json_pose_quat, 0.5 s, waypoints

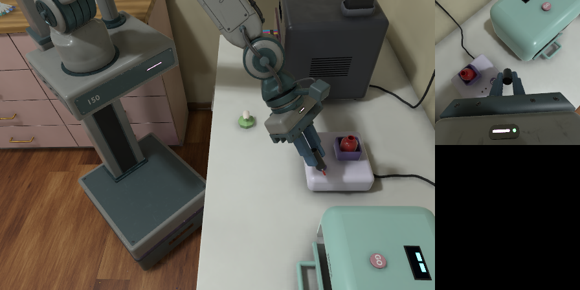R 717 155 146, 57 8 -82, 12 -99 0, 18. Camera 921 -225 660, -53 39 -75, 66 74 -9
{"arm": {"position": [0.717, 0.155, 0.146], "rotation": [0.021, -0.953, -0.059, -0.298], "gripper": 0.018}}

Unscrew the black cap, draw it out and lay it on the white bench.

{"arm": {"position": [0.712, 0.110, 0.075], "rotation": [0.084, -0.850, -0.129, -0.504], "gripper": 0.000}}
